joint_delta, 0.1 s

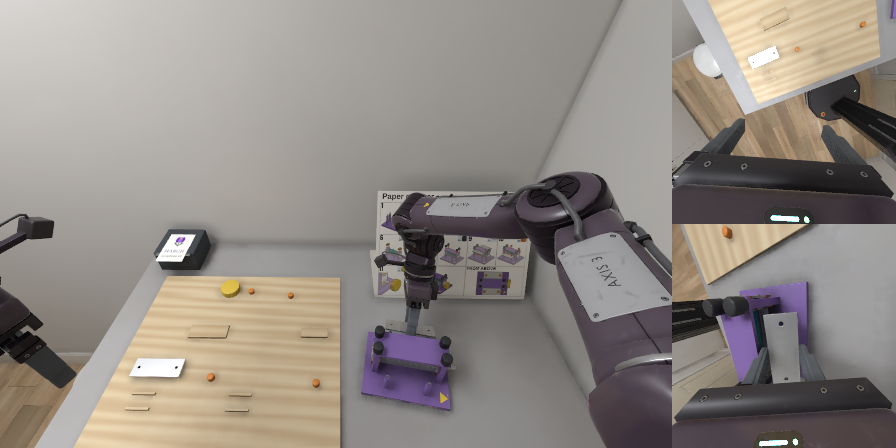R joints 89 36 -131 59 -70 42 50, 473 -324 86, -39 23 -89, 78 -43 -46, 41. L joints 145 46 -139 111 -73 31 98, 454 271 350, -1 0 -100, -71 -70 1, 110. Torso joints 875. Base. Camera 140 -27 736, 73 -25 -64, -32 -95 0

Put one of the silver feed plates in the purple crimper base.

R491506508509509487509495 L500500500500500500500500 B500500500
